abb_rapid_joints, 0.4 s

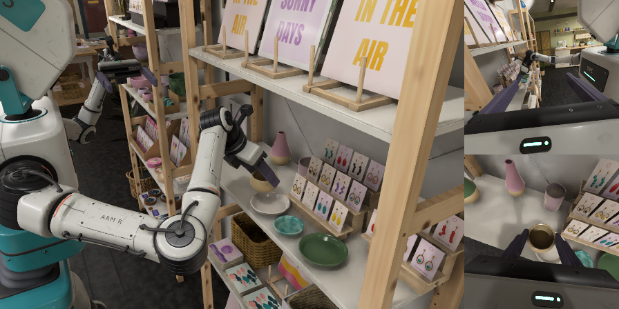R joints 75 45 -58 104 -120 84 39, 604 -203 79, 60 13 -79, 21 -98 0, 70. L joints 41 45 9 112 -51 87 -25, 365 171 285, 3 -99 -14, -100 -4 3, 128. Torso joints 382. Camera 132 -918 582, 41 79 -45, 88 -47 -2
T_ROB_R: MoveAbsJ [75.3,45.4,-57.5,104.2,-119.8,84.5,38.9], vmax, fine, tool0;
T_ROB_R: g_MoveTo 70.0;
T_ROB_L: MoveAbsJ [41.1,44.8,8.7,112.0,-50.6,86.8,-24.6], vmax, fine, tool0;
T_ROB_L: g_MoveTo 128.0;
Set_torso [382.1];

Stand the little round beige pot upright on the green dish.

T_ROB_R: MoveAbsJ [72.6,57.1,-54.3,107.0,-119.4,85.5,42.2], vmax, fine, tool0;
T_ROB_R: g_MoveTo 56.3;
T_ROB_L: MoveAbsJ [41.2,44.8,8.7,112.1,-50.6,86.7,-24.6], vmax, fine, tool0;
